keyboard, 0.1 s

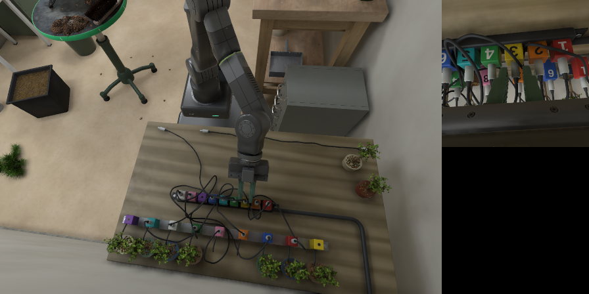R 31 677 135, -8 71 -70, 99 -1 -13, 20. Base. Camera 740, -6 91 41, 100 7 0

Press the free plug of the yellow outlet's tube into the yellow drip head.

> d2 r11 w11
